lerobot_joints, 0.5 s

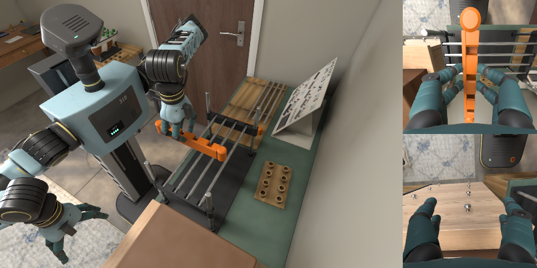R joints 139 96 -113 135 -74 112 133, 302 -342 254, 0 0 -100, 0 100 0, 112, tips 19 -66 131, 19 66 131, -19 66 131, -19 -66 131. L joints 132 15 -98 83 129 -99 -20, 408 12 386, 0 2 -100, -4 100 2, 17, tips 19 16 130, 19 -17 131, -19 -17 131, -19 16 130. Torso joints 619. Base. Camera 707 -274 835, -41 52 -75, 83 55 -7
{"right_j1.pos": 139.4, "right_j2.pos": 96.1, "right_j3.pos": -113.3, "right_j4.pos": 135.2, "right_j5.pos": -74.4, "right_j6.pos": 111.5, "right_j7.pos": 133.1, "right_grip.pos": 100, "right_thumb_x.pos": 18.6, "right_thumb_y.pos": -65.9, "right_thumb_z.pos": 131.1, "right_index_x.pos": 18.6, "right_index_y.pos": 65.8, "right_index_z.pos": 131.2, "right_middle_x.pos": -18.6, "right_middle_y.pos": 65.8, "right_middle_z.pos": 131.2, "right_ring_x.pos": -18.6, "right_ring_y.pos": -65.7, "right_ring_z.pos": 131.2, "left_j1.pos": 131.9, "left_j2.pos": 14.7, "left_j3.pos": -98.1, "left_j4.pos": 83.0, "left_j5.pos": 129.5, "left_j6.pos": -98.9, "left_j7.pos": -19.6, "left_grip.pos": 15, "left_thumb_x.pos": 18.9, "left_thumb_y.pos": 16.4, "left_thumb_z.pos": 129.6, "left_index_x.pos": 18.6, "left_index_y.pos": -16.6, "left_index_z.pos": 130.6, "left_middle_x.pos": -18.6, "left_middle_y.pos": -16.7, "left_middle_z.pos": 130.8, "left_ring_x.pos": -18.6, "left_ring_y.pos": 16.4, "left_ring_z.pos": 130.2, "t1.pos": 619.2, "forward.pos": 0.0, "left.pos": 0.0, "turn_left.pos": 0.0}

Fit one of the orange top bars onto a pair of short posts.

{"right_j1.pos": 139.5, "right_j2.pos": 96.0, "right_j3.pos": -113.3, "right_j4.pos": 135.2, "right_j5.pos": -74.2, "right_j6.pos": 111.4, "right_j7.pos": 133.3, "right_grip.pos": 100, "right_thumb_x.pos": 18.6, "right_thumb_y.pos": -65.8, "right_thumb_z.pos": 131.2, "right_index_x.pos": 18.6, "right_index_y.pos": 65.7, "right_index_z.pos": 131.2, "right_middle_x.pos": -18.6, "right_middle_y.pos": 65.7, "right_middle_z.pos": 131.2, "right_ring_x.pos": -18.6, "right_ring_y.pos": -65.7, "right_ring_z.pos": 131.2, "left_j1.pos": 130.1, "left_j2.pos": 2.6, "left_j3.pos": -97.7, "left_j4.pos": 72.2, "left_j5.pos": 129.5, "left_j6.pos": -97.0, "left_j7.pos": -18.0, "left_grip.pos": 2, "left_thumb_x.pos": 18.9, "left_thumb_y.pos": -11.6, "left_thumb_z.pos": 114.6, "left_index_x.pos": 18.6, "left_index_y.pos": 25.8, "left_index_z.pos": 99.0, "left_middle_x.pos": -18.6, "left_middle_y.pos": 26.4, "left_middle_z.pos": 97.8, "left_ring_x.pos": -18.6, "left_ring_y.pos": -25.6, "left_ring_z.pos": 99.2, "t1.pos": 619.1, "forward.pos": 0.1, "left.pos": -0.1, "turn_left.pos": 0.0}
